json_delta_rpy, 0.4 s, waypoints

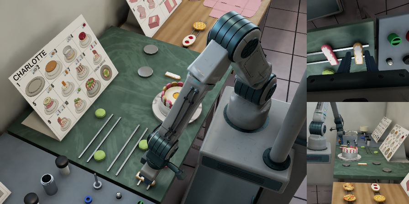R 290 355 44, 20 -4 -98, 15 99 -1, 31. Base. Camera 40 898 1065, 27 -62 -74, -92 -39 -1

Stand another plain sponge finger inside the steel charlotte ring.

{"arm": {"position": {"x": 0.6, "y": 0.2, "z": -11.3}, "rotation": {"roll": 2.2, "pitch": 11.7, "yaw": 0.1}}, "base": {"forward": -0.2, "left": 0.0, "turn_left": 0.0}}
